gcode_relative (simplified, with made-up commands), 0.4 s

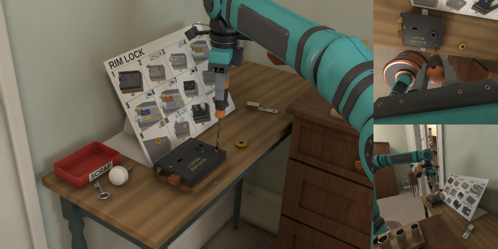R 711 8 225, 0 0 -100, 78 -63 0, 31. Base. Camera -200 497 725, 79 -35 -50, -40 -92 1

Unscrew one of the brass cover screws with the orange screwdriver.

G91 G1 X2.5 Y-2.1 Z-0.2 A-0.2 B-0.1 C37.6 S22.7
